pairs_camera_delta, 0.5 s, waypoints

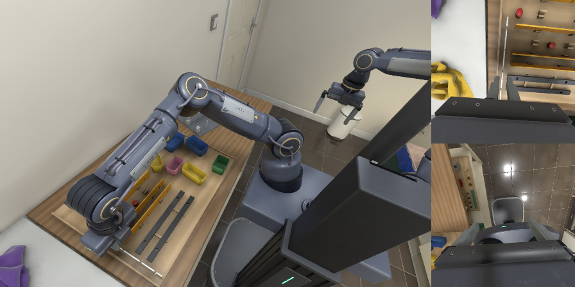R 458 -111 797, -15 70 70, 89 40 -21, 110. L -252 257 524, -14 70 70, 44 -59 68, 15. Base. Camera 695, 15 -70 -70

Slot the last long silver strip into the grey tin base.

R: position x=+0 y=+0 z=+0 | L: position x=-12 y=+50 z=+48 | base forward=+0 left=+0 turn_left=+0.0
